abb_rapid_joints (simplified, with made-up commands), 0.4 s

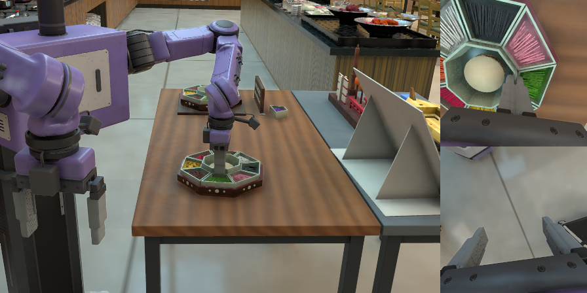R joints 147 34 19 85 114 86 -132, 550 -350 1029, 0 0 -100, 87 49 0, 94. L joints 115 74 51 134 57 90 64, 365 266 854, -1 2 -100, 54 -84 -2, 3. Torso joints 713. Base. Camera 1093 -700 1413, -56 74 -38, 79 61 3
T_ROB_R: MoveAbsJ [146.7,34.5,18.6,84.6,114.2,85.8,-132.0], v10, fine, tool0;
T_ROB_R: g_MoveTo 94.0;
T_ROB_L: MoveAbsJ [114.6,74.2,51.3,133.5,57.5,90.3,63.7], v10, fine, tool0;
T_ROB_L: g_MoveTo 2.8;
Set_torso [713.5];
Set_base [0.0,0.0,0.0];

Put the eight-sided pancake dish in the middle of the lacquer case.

T_ROB_L: MoveAbsJ [114.6,73.9,51.3,133.4,57.5,90.6,63.7], v10, fine, tool0;
T_ROB_L: g_MoveTo 20.8;
